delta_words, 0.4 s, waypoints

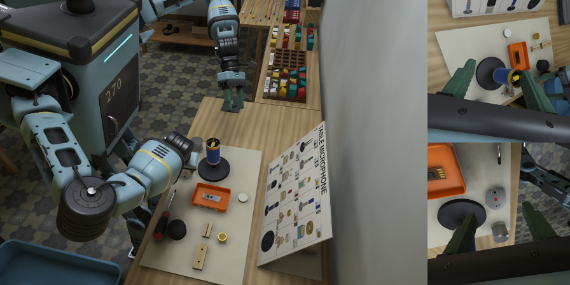R -125 757 628, -8 92 39, -99 -13 9, 67. L 68 636 814, 12 77 -63, -61 -44 -66, 66. Base. Camera 889, -1 71 70, 100 2 0

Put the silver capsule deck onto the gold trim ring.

R right 15 down 52 away 63 tipnear 1 cw 12 tipleft 5 L right 40 up 25 away 47 tipnear 16 cw 10 tipright 6 B500500500
